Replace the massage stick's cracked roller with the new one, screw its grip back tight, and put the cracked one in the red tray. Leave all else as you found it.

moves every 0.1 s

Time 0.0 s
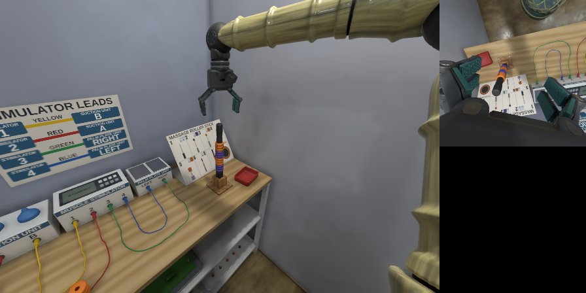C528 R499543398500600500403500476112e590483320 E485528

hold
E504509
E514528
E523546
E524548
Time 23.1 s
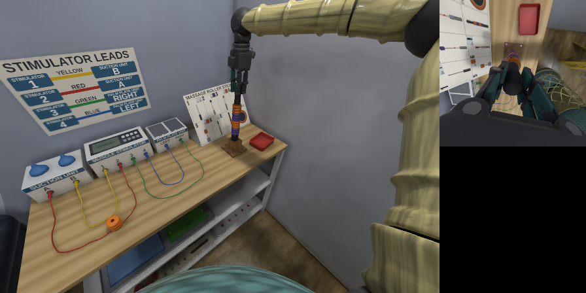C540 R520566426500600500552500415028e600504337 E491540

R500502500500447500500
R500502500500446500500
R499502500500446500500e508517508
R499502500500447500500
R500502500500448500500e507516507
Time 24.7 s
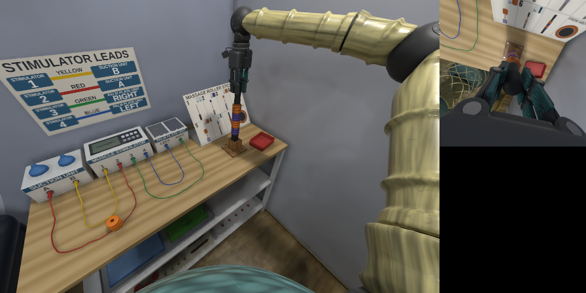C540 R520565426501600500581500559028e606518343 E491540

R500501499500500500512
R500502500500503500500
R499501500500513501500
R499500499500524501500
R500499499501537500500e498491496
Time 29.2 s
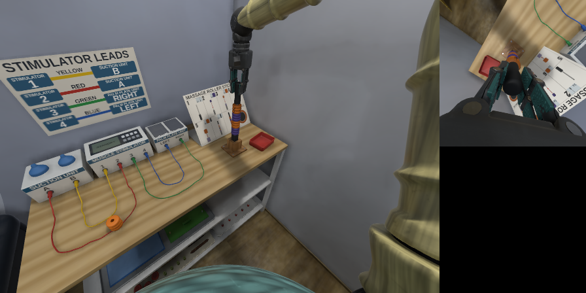C540 R520565426501600500411500546028e574479323 E491540

R499501500499444500500e531519513
R499501499499444500500
R500501500499444501500e527521512
R500501499499444500500
R499501500500444500500e522521512
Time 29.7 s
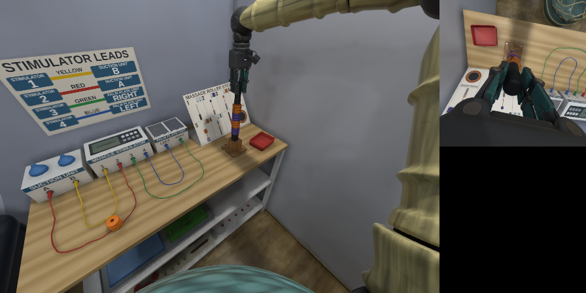C540 R520565426500600500418501443028e588489329 E491540

R499501499500444500500
R500501499500445500500e518520511
R499501500500446500500
R499501500500447500500e513519510
R499501500500447500500
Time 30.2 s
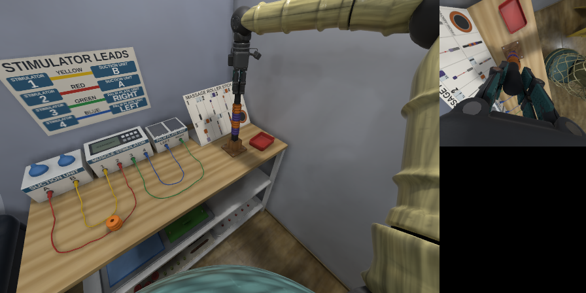C540 R520565426500600500509500400028e598500334 E491540

R499501499500447500500e512519509
R499501499500447500500
R499501500500446500500
R499501500500446500500e509517509
R499501499500448500500
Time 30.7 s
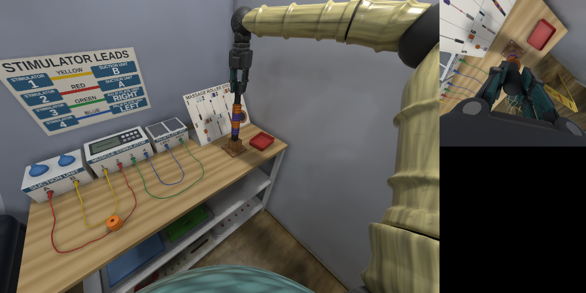C540 R520565426500600500590500456028e603509339 E491540

R499501499500449500500e507516507
R499501499500448500500
R499501500500449500500
R498501500500453500500e504513506
R498501500500463500500
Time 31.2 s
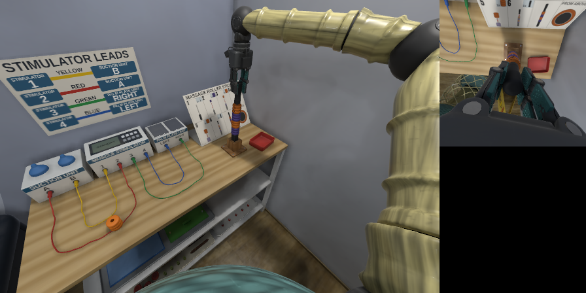C540 R520565426500600500589500546028e606517342 E491540

R499501500500475500500
R499499499500488500500
hold
hold
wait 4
R499498499
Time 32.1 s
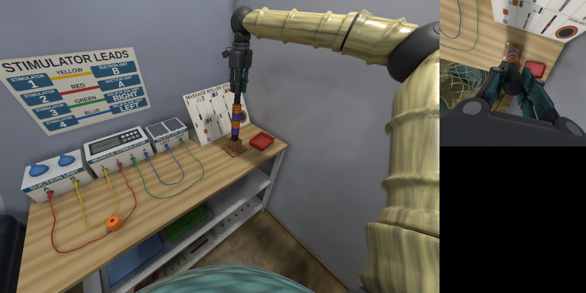C540 R520565426500600500580500560028e606518343 E491540

hold
hold
hold
R499492500
R499485499
R496477497500502500500e495493498
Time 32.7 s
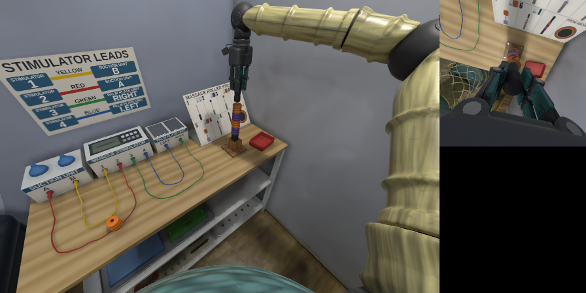C540 R520562426500600500580500559028e605516342 E491540

R491474494500505500500e493490497
R481481486500515500500e490486496
R472491479500526500500e488484496
R469498477500533499500e487483495
R470502478500538500500e486483495
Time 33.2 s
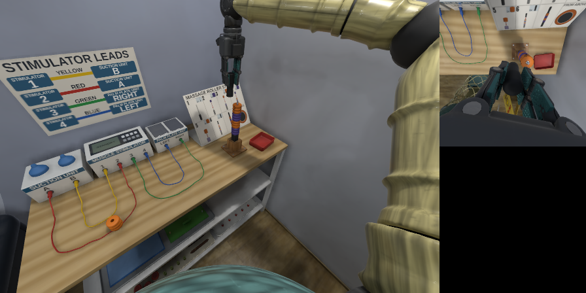C540 R509554418500600500596500527028e600509341 E491540

R473510480500541501500e488484494
R477519482500540501500e490488495
R478532483500529500500e492496500
R479545484500516500500e494504506
R483554487499509501500e496510510
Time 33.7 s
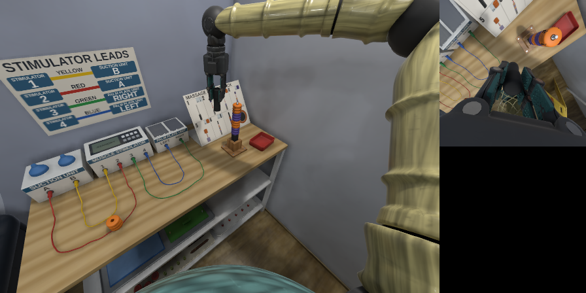C540 R495568408501600501595499467028e594504340 E491540

R487559490499507501500e496514511
R491561493500507500500e496517513
R493562494500506500500e496518514
R494562496500505501500e496519514
R496562497501505501500e495521514
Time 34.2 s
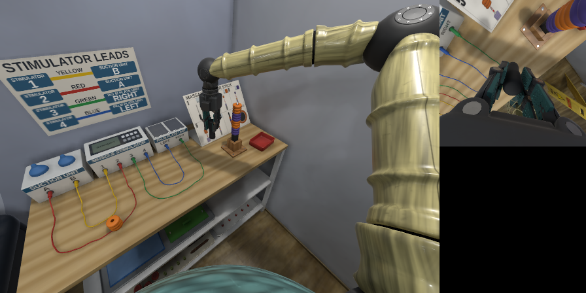C540 R490603404500600500590499456028e591514347 E491540

R498561498501505500500e494522514
R499558499500504500500e493522514
R499550499500504501500e493519512
R500540499500503500500e495515509
R500525499500502500500e497510506
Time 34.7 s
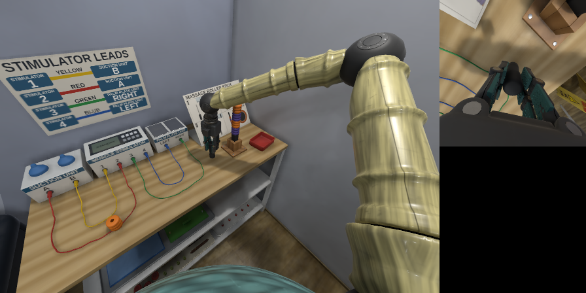C540 R489632404500600499586500448028e587524355 E491540

R500515500e498506504
R500508500501501500500e499504502
R500505500e500502501
Re500501500
hold
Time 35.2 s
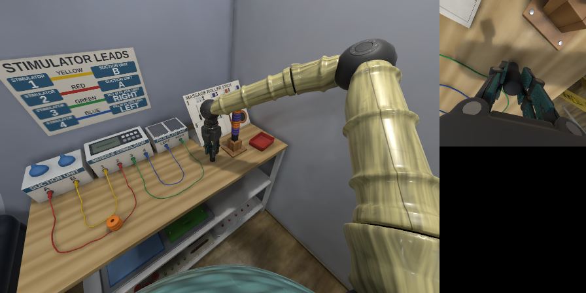C540 R489637404500600500585500447028e586527356 E491540

hold
hold
R500500500
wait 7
R500500500500500500521
hold
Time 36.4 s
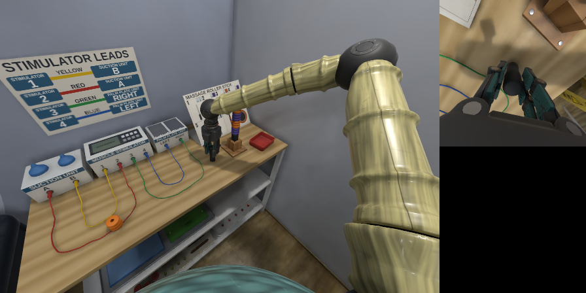C540 R489637404500600500585500447042e587526356 E491540

hold
hold
hold
hold
R500494500
R500485500
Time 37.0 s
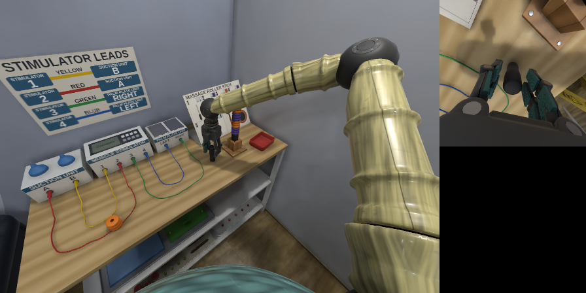C540 R490635404500600500585500447049e587526355 E491540

R499471499
R499458499500501500500e506483490
R500446501500504500500e508479486
R502440501499508500500e506475484
R503437503500510500500e505473483
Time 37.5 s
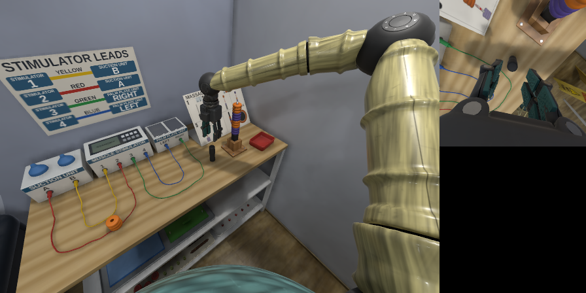C540 R490608404500600500580501440049e590515349 E491540

R505437505500511500500e504474483
R510439507499512500500e504477483
R515441511499514499500e505479483
R522447517500520499500e505481484
R528456522500525500514e506484485
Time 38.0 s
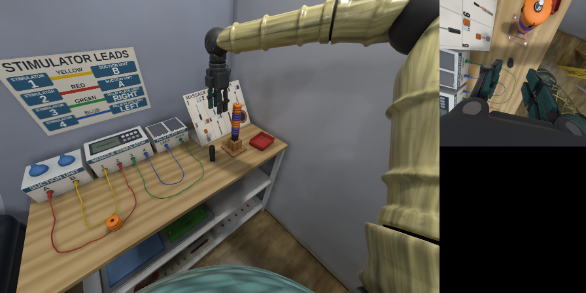C540 R499576411500600500558500418049e593503339 E491540

R536472527500529500500e508491489
R540487531500531500500e508496493
R538499529500527499500e507500497
R531505524500520499500e506503500
R519517515500511499500e505507503
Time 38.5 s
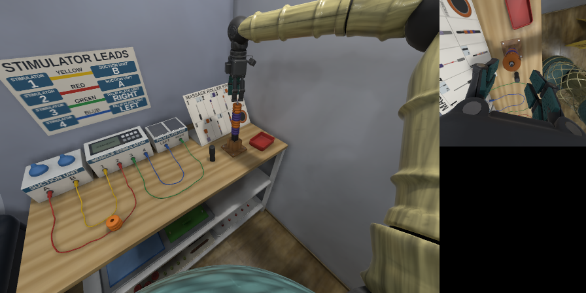C540 R518572425500600500514500401063e598501336 E491540

R510527507e504509505
R504533503e504510506
R500532501501500500500e503510506
R499525499e502508505
R499515499
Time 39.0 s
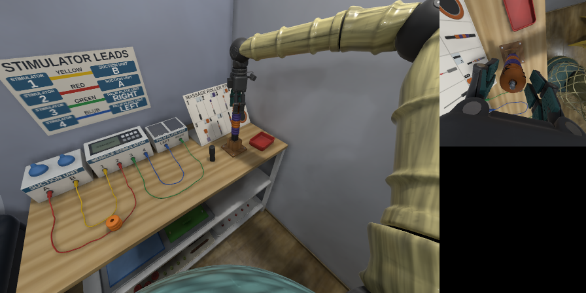C540 R520588426500600500513500401063e599506339 E491540

R500507499
hold
hold
R499499500
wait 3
R501499501500500500488
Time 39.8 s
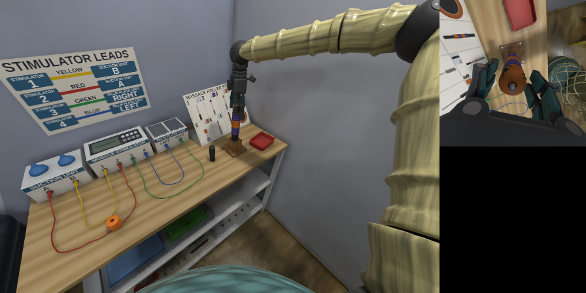C540 R520589426500600500513500401063e599507339 E491540

R501498502500500500471
hold
hold
hold
hold
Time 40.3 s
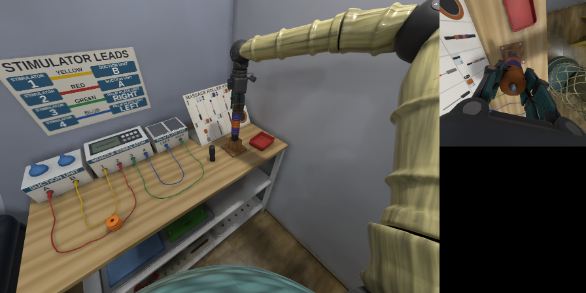C540 R520588427500600500513500401040e599507339 E491540

R500500500500500500492
R500499500
R500493500
R499485499
R499472499
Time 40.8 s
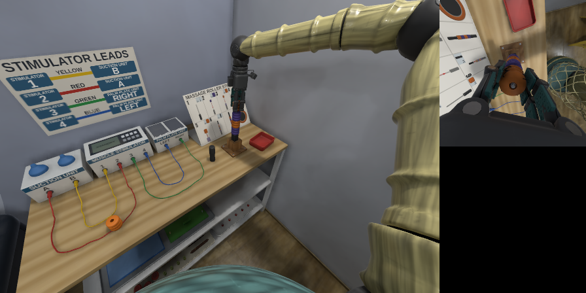C540 R520584426500600500513500401040e599506338 E491540

R500461499e498489493
R501458500e498489492
R504462501500501500500e497490493
R513473504500506500500e502493493
R525485507500513500500e508496493
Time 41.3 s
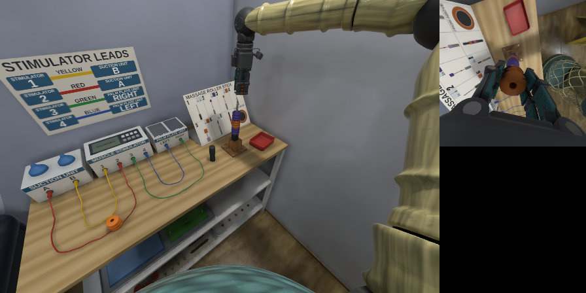C540 R526565428500600500503500400040e601500333 E491540

R541496511500521500500e515499492
R551503514500529500500e518501491
R553515514500535500500e518503492
R550527513500537499500e516506495
R541540510500526499500e516511500
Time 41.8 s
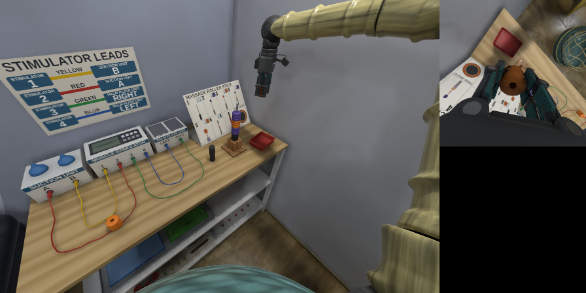C540 R551573435500600500450500414040e608501330 E491540

R531550508500514499500e515516504
R523556506500508499500e512519508
R516559504500506500500e510520509
R511560502501505500500e507520510
R508559502501505500500e505521511
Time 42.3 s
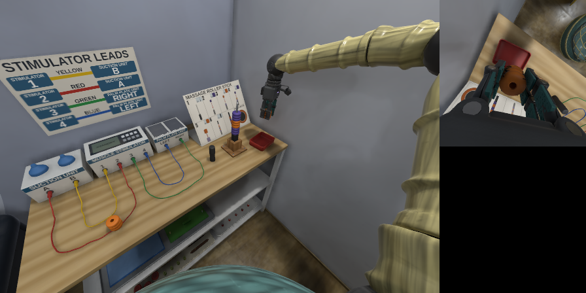C540 R562606437500600500438500422040e614512334 E491540

R505559501500505500500e502522513
R502557500500504500500e500520513
R500548499501503500500e498516511
R500537499501503500500e498514509
R499524499
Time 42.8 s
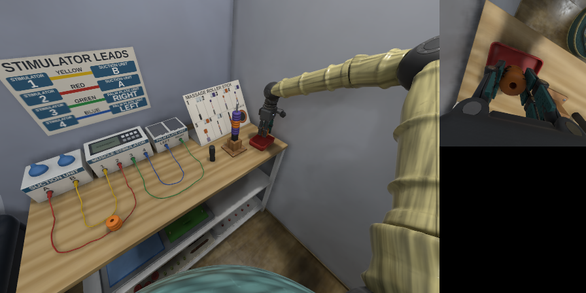C540 R563632437500600500432500427040e614522341 E491540

R499515499500501500500
R499506500
hold
hold
hold
hold
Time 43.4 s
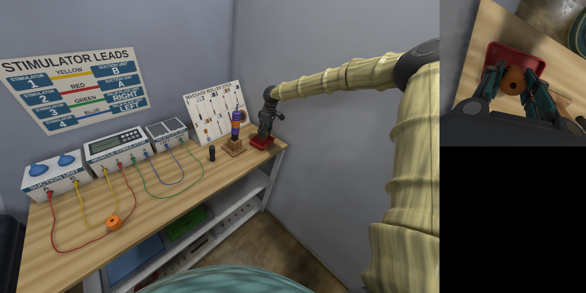C540 R563635438500600500432500427040e613524342 E491540

R499505500
R498511501
R498519501
R499523500
R500519500
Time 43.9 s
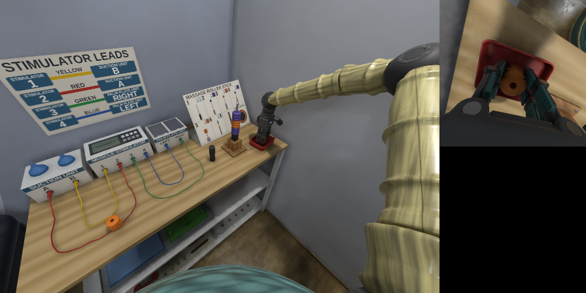C540 R562644438500600499432500427040e612527345 E491540

R500512499
R500506499
R500503500
hold
hold
R499500499500500500516
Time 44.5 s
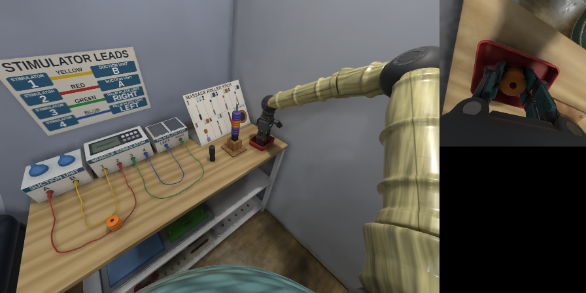C540 R563647438500600500432500427040e611529346 E491540

Re503503500
hold
hold
hold
hold
R500493500
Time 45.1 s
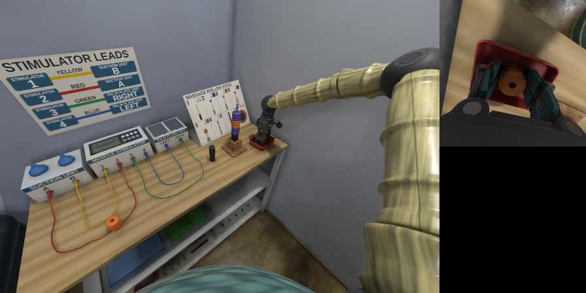C540 R563647438500600500432500427056e612530346 E491540

R500484500
R499469500
R499456499500499500500
R497446498500498500500e506479485
R495440496500497500500e506478484
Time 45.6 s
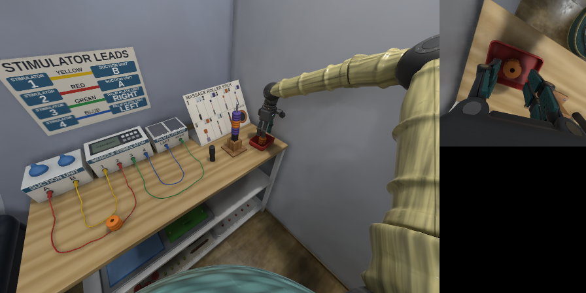C540 R562628438500600500433500426056e614521340 E491540

R492438494500496500500e502476484
R488438492499496500500e499475484
R483440488499496500500e496475485
R478442485500495499500e495474484
R473446480500495499500e493475485
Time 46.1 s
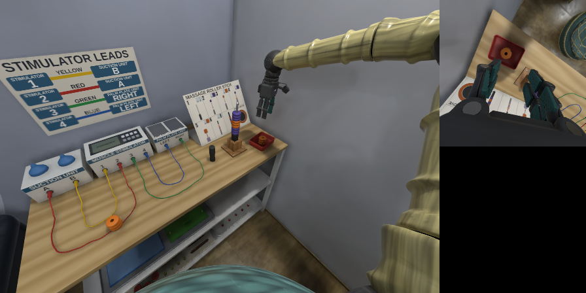C540 R555595432500600501439501421056e614507331 E491540

R469449477499495500510e492476485
R465454474499495500500e490477486
R461459471499494500500e488478487
R457464468499494500500e487479488
R456469467499494500500e486480490
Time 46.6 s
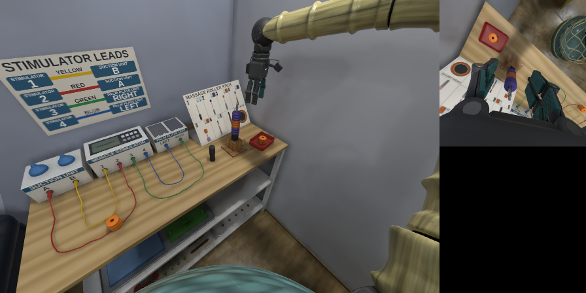C540 R535570417500600501447501415066e608494323 E491540

R453474465499494500500e484481491
R452479464500495500500e483482491
R451483463500495500500e481483492
R450485463499495501500e479484494
R450489462499495501500e477485495
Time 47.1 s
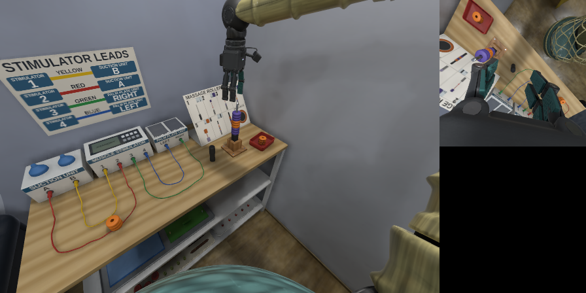C540 R509559398500600501456501410066e598484318 E491540

R449492462499496500500e475486496
R449494462499496501500e474487497
R449497462499495501500e472488497
R449499461500496501500e470489497
R448501461500496501500e468489498
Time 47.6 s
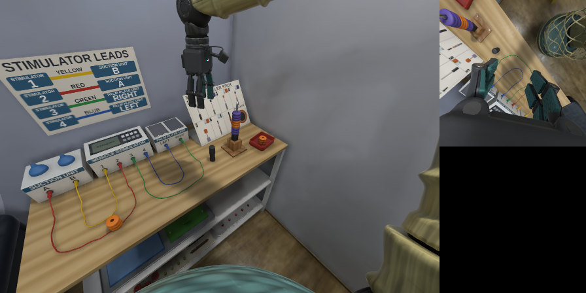C540 R481556377500600501464501407066e582476316 E491540

R449502462499496500500e466490499
R449504462499496500500e465492499
R449508462500496501500e464493498
R450510462500495501500e462494498
R450512462499495501500e461496499
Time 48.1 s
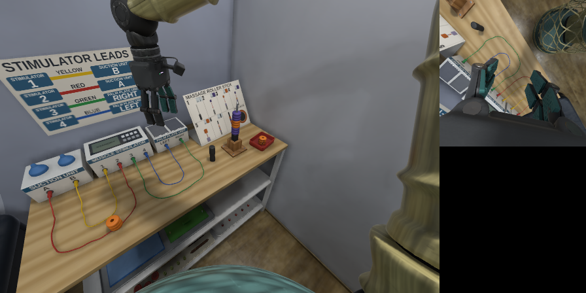C540 R450560354501600501473501404066e557470314 E491540

R450515463499495501500e459498500
R451519464500495501500e458500500
R453523464500495501500e457503500
R454527466500494501500e456506501
R456532468499494501500e455508502
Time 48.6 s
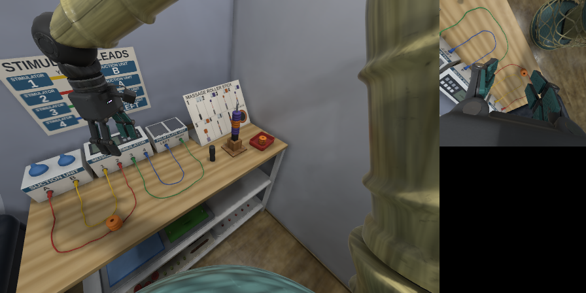C540 R427571336501600501482501402066e537471314 E491540

R459538470499495501500e455510503
R462543472500495501500e455513503
R467549475500496501500e456516503
R472552479500497501500e457518503
R477556483500498501500e459520505
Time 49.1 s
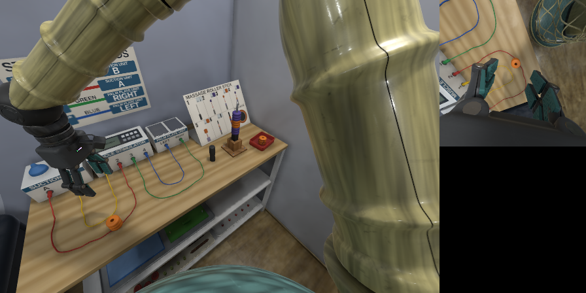C540 R408595322501600500490500401066e512478315 E491540

R481559486500498501500
R487561490500498501500e468530517
R491559493500498501500e476535525
R495551497500498501500e483535526
R498540499e489529521
